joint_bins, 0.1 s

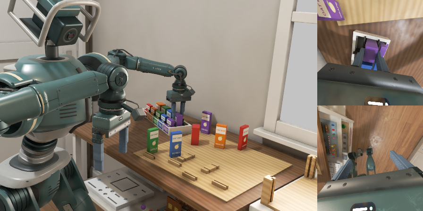R joints 111 54 -91 121 -71 98 -112, 364 -202 243, 0 0 -100, 0 -100 0, 110. L joints 84 109 -93 90 -88 81 -62, 237 649 88, 0 1 -100, -67 -75 0, 33. Torso joints 397. Base. Camera 798 -959 647, -36 88 -29, 92 39 4

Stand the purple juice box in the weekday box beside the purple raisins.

128 128 128 128 128 128 128 255 128 128 128 128 128 128 128 103 128 128 128 128
